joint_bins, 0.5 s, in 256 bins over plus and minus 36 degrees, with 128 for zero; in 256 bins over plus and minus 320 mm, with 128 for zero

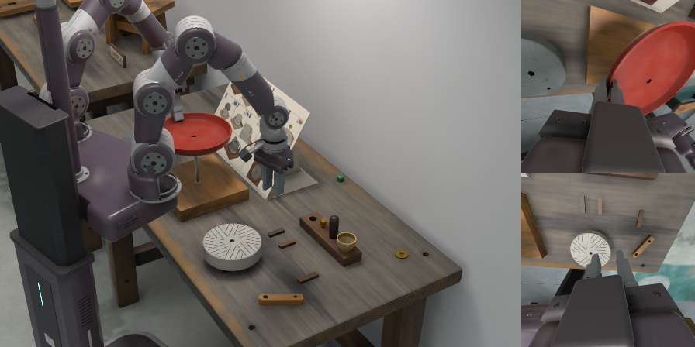R joints 37 5 21 119 1 35 -37, 303 -369 242, 1 0 -100, 0 -100 0, 30. L joints 3 19 20 106 29 45 -40, 401 126 218, -10 -35 -93, -24 -90 37, 9. Torso joints 758. Base. Camera -929 -1516 1395, 60 58 -55, 70 -72 0

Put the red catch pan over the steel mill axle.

128 128 128 128 128 128 128 82 126 133 132 127 132 121 124 0 128 128 128 128
